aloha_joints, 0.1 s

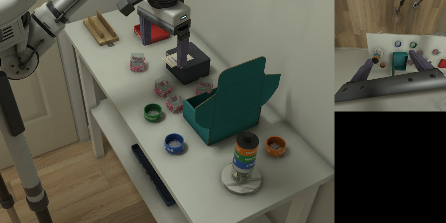R joints 13 120 62 92 56 113 64, 395 -395 1239, 0 0 -100, 6 100 0, 100. Torso joints 631. Base. Camera -180 -947 1827, 52 49 -70, 68 -73 -1
[0.229, 2.086, 1.082, 1.603, 0.985, 1.973, 1.111, 0.91, 0.631, 0.000, 0.000, 0.000]

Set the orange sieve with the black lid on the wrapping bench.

[0.272, 2.023, 1.162, 1.564, 1.082, 1.939, 1.217, 0.87, 0.631, 0.000, 0.000, 0.000]
